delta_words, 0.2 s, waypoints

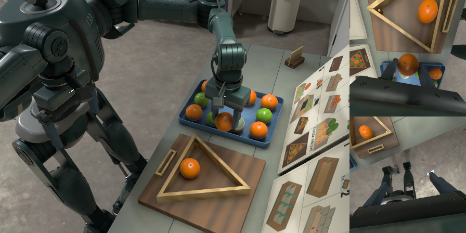R -243 502 512, 0 100 0, -51 0 -86, 110. L 111 641 653, 0 100 1, -81 0 59, 53. Base. Camera 781, -3 69 72, 100 5 0

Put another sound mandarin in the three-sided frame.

R away 1 L left 44 down 10 near 82 cw 17 close 3 B501500500
